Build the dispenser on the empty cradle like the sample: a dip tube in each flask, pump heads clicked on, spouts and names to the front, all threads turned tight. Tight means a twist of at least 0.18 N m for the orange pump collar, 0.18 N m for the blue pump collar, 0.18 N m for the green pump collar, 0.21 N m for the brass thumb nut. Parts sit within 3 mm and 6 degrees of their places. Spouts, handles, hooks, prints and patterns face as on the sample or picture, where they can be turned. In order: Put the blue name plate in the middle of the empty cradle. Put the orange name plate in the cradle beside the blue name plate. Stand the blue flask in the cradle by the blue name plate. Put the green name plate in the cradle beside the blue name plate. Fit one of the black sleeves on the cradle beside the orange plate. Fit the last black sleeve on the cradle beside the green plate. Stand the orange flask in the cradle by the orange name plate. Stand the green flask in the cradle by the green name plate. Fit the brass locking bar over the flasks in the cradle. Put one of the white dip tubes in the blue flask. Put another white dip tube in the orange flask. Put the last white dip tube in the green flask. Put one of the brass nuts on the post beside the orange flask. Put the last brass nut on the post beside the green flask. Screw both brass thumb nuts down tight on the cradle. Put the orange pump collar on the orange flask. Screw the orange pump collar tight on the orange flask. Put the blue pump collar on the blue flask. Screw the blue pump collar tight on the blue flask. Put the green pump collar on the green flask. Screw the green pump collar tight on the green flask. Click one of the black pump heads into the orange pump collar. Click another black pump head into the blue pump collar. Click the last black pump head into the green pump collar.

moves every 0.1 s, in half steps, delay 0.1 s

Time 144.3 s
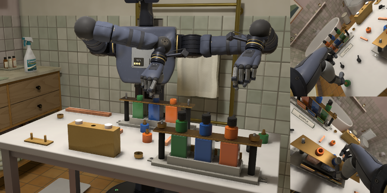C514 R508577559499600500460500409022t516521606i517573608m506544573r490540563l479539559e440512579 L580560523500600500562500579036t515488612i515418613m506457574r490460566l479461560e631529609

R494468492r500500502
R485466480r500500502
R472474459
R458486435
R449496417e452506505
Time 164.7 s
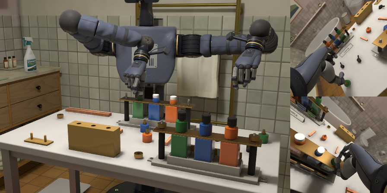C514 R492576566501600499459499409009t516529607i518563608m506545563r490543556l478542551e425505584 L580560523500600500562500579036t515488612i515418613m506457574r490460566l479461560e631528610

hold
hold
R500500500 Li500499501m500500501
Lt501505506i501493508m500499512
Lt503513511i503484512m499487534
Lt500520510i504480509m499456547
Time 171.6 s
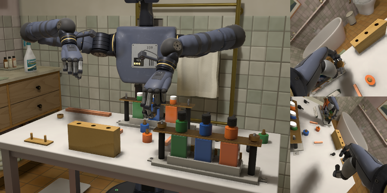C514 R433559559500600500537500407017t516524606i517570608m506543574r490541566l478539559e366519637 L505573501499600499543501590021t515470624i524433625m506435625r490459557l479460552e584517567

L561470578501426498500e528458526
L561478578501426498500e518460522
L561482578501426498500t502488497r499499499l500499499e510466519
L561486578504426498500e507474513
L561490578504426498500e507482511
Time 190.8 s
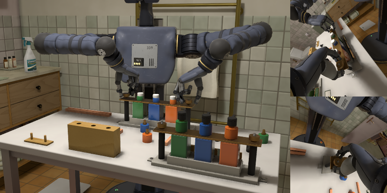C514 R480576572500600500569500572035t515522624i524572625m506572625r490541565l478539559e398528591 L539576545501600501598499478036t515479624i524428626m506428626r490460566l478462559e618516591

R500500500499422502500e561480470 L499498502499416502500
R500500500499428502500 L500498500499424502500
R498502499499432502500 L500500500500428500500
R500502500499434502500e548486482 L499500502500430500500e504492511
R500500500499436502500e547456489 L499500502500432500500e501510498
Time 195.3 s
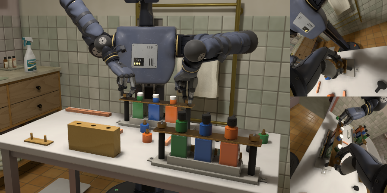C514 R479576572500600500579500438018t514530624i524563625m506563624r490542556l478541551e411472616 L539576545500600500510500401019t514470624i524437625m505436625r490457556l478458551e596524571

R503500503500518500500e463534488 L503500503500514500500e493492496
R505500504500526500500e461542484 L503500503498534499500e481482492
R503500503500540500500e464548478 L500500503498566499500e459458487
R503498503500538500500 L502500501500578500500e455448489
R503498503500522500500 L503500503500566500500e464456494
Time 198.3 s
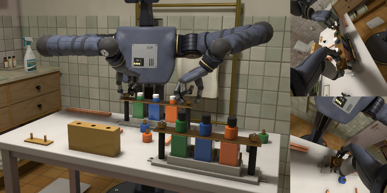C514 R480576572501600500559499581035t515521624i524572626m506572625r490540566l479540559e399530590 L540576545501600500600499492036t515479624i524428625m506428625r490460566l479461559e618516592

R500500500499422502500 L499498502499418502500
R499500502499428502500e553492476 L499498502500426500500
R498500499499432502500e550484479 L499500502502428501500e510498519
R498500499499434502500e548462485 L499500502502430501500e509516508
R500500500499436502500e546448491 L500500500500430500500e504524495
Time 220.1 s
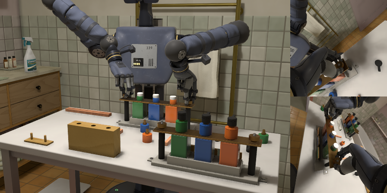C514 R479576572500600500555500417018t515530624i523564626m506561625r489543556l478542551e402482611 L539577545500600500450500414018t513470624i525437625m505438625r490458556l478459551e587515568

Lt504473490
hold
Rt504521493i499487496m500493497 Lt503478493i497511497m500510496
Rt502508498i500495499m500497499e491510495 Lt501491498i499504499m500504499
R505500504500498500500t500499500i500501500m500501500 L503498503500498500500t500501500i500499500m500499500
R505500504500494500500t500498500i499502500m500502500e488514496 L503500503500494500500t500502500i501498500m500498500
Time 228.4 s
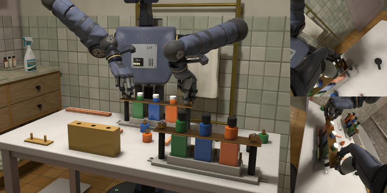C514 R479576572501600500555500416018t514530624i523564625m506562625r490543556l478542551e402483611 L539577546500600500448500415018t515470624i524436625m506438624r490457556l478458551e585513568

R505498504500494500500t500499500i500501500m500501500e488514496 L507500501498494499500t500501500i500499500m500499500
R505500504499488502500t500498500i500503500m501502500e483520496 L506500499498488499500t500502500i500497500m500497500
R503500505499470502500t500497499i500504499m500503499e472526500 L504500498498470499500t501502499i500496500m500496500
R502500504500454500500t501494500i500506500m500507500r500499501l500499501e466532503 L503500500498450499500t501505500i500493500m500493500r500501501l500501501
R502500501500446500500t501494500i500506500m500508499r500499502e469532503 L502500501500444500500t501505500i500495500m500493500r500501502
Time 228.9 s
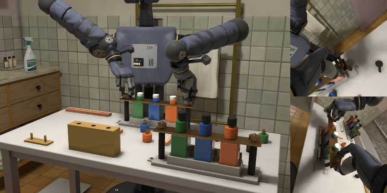C514 R480576572500600500564500423024t514527624i523567625m506565626r490543556l478542551e397487610 L539577546500600500458500409025t514474624i524433625m506435625r490457556l478458551e586513569

R500500500500446500500i500503500m500507499r500498506l501498505e468544498 L502500501499444502500r500502506l501502505
R501498498498446499500i500501500m500503500r500499504l501499503e459570490 L500498500499444502500r500501504l501501503
R500500500500442500500m500500501r500498507l501499506e457598480 L500498500500440500500m500499501r501503504l501501506
R500502500499434502500e463618472 L500500500500432500500r500501505
R500502500500428500500m500499500r500499505l500499504e480618468 L500500500500426500500l500501504
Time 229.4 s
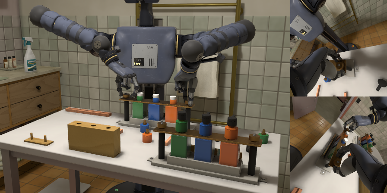C514 R480576572500600500593500464036t515522624i523572625m506573625r490541561l478540555e387503608 L540577546500600500511500401035t515479624i524428625m506428625r490459561l478460555e594514572

R500500500500420500500l500500502e505596463 L503500500499416502500l500500502
R500500500499408502500l500500501 L503500500499404502500t500499500
R502500501499402502500 L502500501499398502500r500500501
R502500501500400500500e560522446 L502500501500396500500
R502500501500400500500 L502500501500396500500
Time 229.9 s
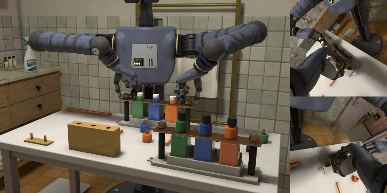C514 R480576572500600500591500540035t515521624i523572625m506572625r490540566l478539559e390526597 L539577546501600499581499441035t515478624i524428625m506428625r490460565l478461559e610515584

R500500500499400502500 L500498500499396502500
R500502500499408502500e571496457 L499498502499404502500
R500500500499420502500e562482468 L499498502500416503500
R500500500499428502500 L499498502499424502500
R498500499499432502500 L499498502500428500500
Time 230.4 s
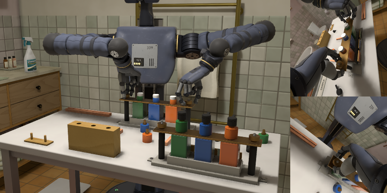C514 R480576572501600500528500596035t515521624i523572625m506572625r490540566l478539559e408527585 L540577546500600500596500528035t515478624i524428625m506428625r490460566l478461559e623515599

R498500499499434502500e548484482 L497500500500430500500e508502512
R500500500499436502500e546464488 L498500499500432500500e506520499
R502500501499440502500e543456491 L501500498500434500500e502524491
R500500500499444502500e539454496 L501498498499438502500e495518483
R497500500500462500500e527464499 L498498499499458502500
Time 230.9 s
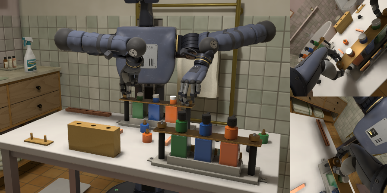C514 R480576572501600500467501594035t515521624i523572625m506572625r490540566l478539559e421521581 L540577546500600500560500580035t515478624i524428625m506428625r490460566l478461559e625516602

L498500499500482500500
R500500500500498500500
hold
Rt500501500m500498500 Lt500499500i500501500m500502500
Rt500510500i500491500m500490500 Lt500491500i500510500m500510500
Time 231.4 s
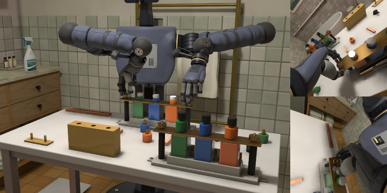C514 R480576572500600500451500587035t515521624i523572625m506572625r490540566l478539559e425517580 L540577546500600500543500590035t515478624i524428625m506428625r490460566l478461559e624517600

Rt500512500i500489500m500489500 Lt500497500i500501500m500502499
Ri500490500m500495500 Lt500501500i500501500m500501500
Rt501498500m500496500 Lt500497500i500501500m500505500
Rt502508498i500497499m500496499r500500499 Lt500497500i499500500m500504500
Rt502519494i499492497m500491496r500500497l501500498 Lm500505500
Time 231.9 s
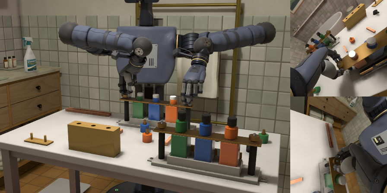C514 R480576572500600500452500588021t514527625i524564626m506563626r490540566l478539559e425517580 L540577546500600500543500590027t515475624i524432625m506433626r490460566l478461559e624516600

Rt503526491i498490496m499490495 Lt500496500i500499500m500501499
Ri498490496r500500497l501500497 Lt501492498i500505499m500505498r500500499
Rt504526491i498488496m499489495r500500497 Lt501487496i500508498m500507497r500500497l501500497
Ri498487496l500500498 L499498502
R499500502500516500500t504526491m500488495r500500497l500500498 L499498502500516500500t501487496m500508497r500500497
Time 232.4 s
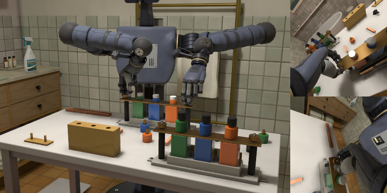C514 R480576572500600500452500587018t514529624i523564625m505561625r491540562l479539556e425517580 L540577546500600500544500590020t515470624i524434625m506437625r490460565l478461559e624517600

R499500502500540500500t504527490i498486496r500500497l500500498 L499498502500538500500t502485495i499508498m500509496r500500497l501500498
R499500502500560500500l500501498e466500511 L499498502500556500500t502483495i499509498m500510496l501500498
R499500502500572500500t504528489i498486495r500501497l500501498 L497498503500568500500r500500497l500500498
R497500503500578500500l500501498e445500520 L497498503500574500500t501483494r500499497l500500498
R497500503500582497500 L497500503500578500500t501481494i498510497m499510496l500500498e497532485
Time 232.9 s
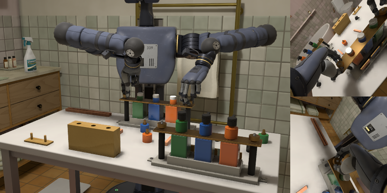C514 R480576572500600500490500600018t514529624i523563625m506561625r491540559l479540553e418517582 L540577545500600500574500567019t515469624i524435625m506437625r490460561l479460555e626519602

R497500503500584497500r499501499l500501498 L499498504500580500500r500499497l500499498
R497500503500588500500e431494537 L499500504500584500500t502481494l500499498
R497500503500596500500 L499500504500590500500t502479492i499511496m500511495r500499498
R498500506498600499500r500501499e427480554 L499498504500594500500t502476491i499512496m500512495l500499499
R498500506500600497500 L499498504500596500500t503475490i498513496m500513494r500498499l500499499
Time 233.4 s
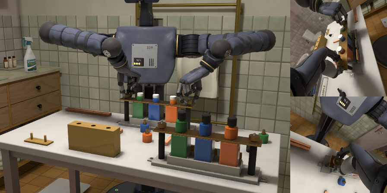C514 R480576571499600500566501575017t514529624i523563625m506561625r490542557l478541551e401516591 L540577545500600500600500497018t515469624i523435625m505438625r490459557l478459552e622524594

R499500504500600497500e446458559 L502498507500596497500i498513496
R501500506500600500500 L502498507500596497500
R501500506500592500500e490420551 L503498505501588498500
R502500507498582499500 L503498505501580498500e444492457
R502500507497570500500 L505498507498568499500e453486466
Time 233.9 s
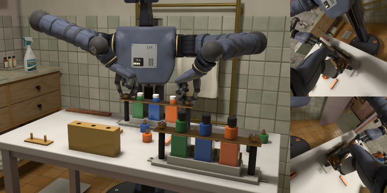C514 R480576571500600500600500492017t513530624i523563625m506561625r490542556l478542551e390502606 L539577545499600500562500422018t515469624i523435625m506438625r490457556l478458551e607525578

R502500507500546500500 L506498505498544499500e468488479
R505500507500524500500 L506498505500524497500e484490492
R503500505499516502500 L505498504500516497500
R503500505499516502500 L507498504500516497500
R503500505499516502500 L507498504500516497500
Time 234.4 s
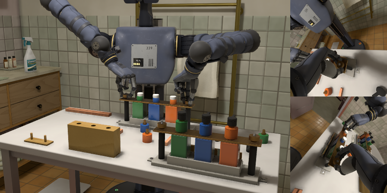C514 R480576571501600500588499453017t513530624i523563625m506561625r490542556l478542551e401482613 L539577545499600500528501404018t515470624i523436625m506439625r490457556l478458551e599523573

R502500507499514502500e557452513 L507498504500514497500
R502500507500514503500e535472508 L507498504498514499500
R502500507502514501500e513490503 L507498504497514497500
R504500508500514500500t507528489m500487494r500501500 L506498505498514496500
R503500505499516502500 L507498504500516497500
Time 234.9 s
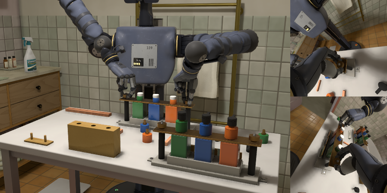C514 R480577572501600500581500441017t512530624i523563625m506561625r490542556l478542551e411473615 L539577545499600500514500401018t514470624i523436625m506439625r490457556l478458551e597523572

R503500505499516502500 L506498502498516499500i499511496m500511495r499499500
R503500505499516502500 L506498502498516499500
R505500507500526500500 L506498502498538499500e479488491
R505500507500542500500e472542477 L506498502497570497500e459458487
R503500505500536500500e478538479 L506498502498576496500e455442492
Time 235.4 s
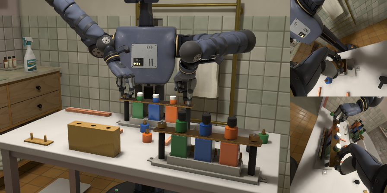C514 R479577571500600500568500427017t513530624i523563625m506561625r490543556l478542551e403479613 L539577545498600501493500400018t515470624i524436625m506439625r490457556l478458551e593522570

L506498502498564496500
R506500505499502502500 L507498501498540499500e484482497
Lt503477492i498510497m500509496
L507498501t503474490i498511496m500511495
Li498512496
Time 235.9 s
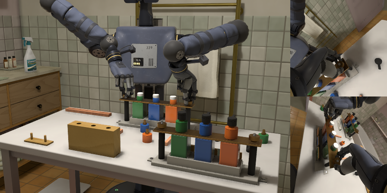C514 R479577572501600500555500416017t514530624i523564625m506561625r490543556l478542551e400484610 L539577546499600500448500415018t515470624i524436625m506439625r490457556l478458551e586514568

Rt506525491m499488494 Lt503476491i498511497m500510496
Rt503511497i499494498m500494498 Lt501489497i499505499m500505498
Rt500499500i500501500m500501500e493512496 L507498501498498499500t500501500i500499500m499500500
R506500505499494502500t500498500i500502500m500502500e485518496 L507498501498496499500t500502500i500498500m500498500
R503500505500490500500t500498500i500503500m500503500e486516499 L506498499498492499500t500502500i500497500m500497500
R502500504502476501500t501497500i500504500m500503500e477522499 L506500499498476499500t501502500i500496500m500496500
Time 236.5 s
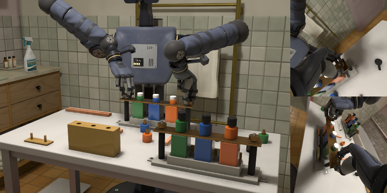C514 R480577572501600500557499418022t513527624i523566625m506564626r490543556l478542551e399486610 L539577546500600500449500414023t514473624i523434625m506437625r490457556l478458551e586514568

R503500503500458503500t501493500i500507500m500508500r500499502l500499501e467532502 L503500500500456500500t501505500i500494500m500491500r500501502l500501501
R500500500499448502500t501495500i500505500m501508499r500499504l500498505e466536503 L500500500500444500500t501505500i500496500m500493500r500502506l501502505
R500500500498446499500m501507499r500497505l500499504e466540501 L500500500500442500500r500501504l500501504
R501498498498446499500i501500500m500502500r500498506l501498504e462562492 L500498500500442500500t500501500r500502506l501501503
R500500500500442500500m500499500r500500504l501499504e461588484 L500500500499440502500r500501505l500500502
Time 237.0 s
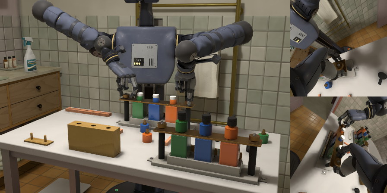C514 R480577572500600500585500447036t515522624i523572625m507574625r490541560l478540555e391495610 L540577546500600500491500400036t515479624i523429625m506428625r490458561l478460555e590515570

R500502500500436500500r500501504l501499504e464610478 L500500500499434502500r500502503
R500500500500428500500r500500502e481616469 L500500500500426500500r500500502l500500502
R499500502499420502500r500500502e505600463 L502500501500418500500r500500501
R500502500499410502500r500499501l500500501 L503500500499408502500l501500502
R502500501500404500500 L503500500499400502500r500500501e571502558
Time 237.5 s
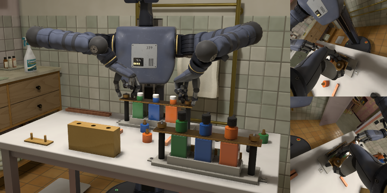C514 R479576572500600500599500510035t515522624i524572625m507572625r490541565l479539559e385521603 L539577546501600500557499418035t515479624i523429625m506428625r490460565l478460557e602516577

R503500500500400500500 L502498501499396502500
R500500500499400502500e570516443 L500498503500396500500l500500501e564498567
R500500500499400502500 L500500503500396500500
R500500500499406502500e574498454 L500500500499402502500e543488561
R500502500499418502500e567482465 L500498500500412503500
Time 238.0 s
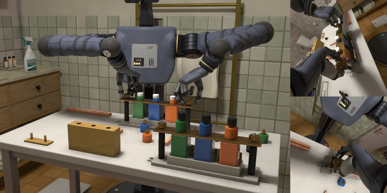C514 R480576572501600500551500586035t515522624i524572625m507572625r490540566l479539559e401529589 L540577546501600500600499501035t515479624i523429625m506428625r490460566l478460559e620516594

R500500500499426502500 L499498502500422503500
R499500502499430502500 L499500502499428502500
R498500499499434502500e549490481 L497498500500430500500e508500512
R500500500499436502500e547464487 L497500500501432498500e506516499
R500500500499440502500e545446493 L500500500500434500500e502522491
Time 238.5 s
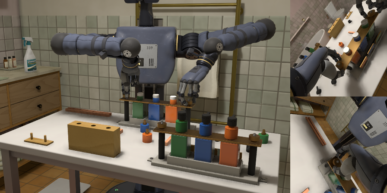C514 R480576572501600500486501599035t515522624i524572625m507572625r490540566l479539559e416527582 L539577546500600500575500566035t515479624i523429625m506428625r490460566l478460559e625513603

R500500500502444501500e539454496 L501498498499436502500
R500500500500458500500e528472497 L500498497499452502500
R500500500500480500500 L498498499498478499500e493502489
hold
L500502500
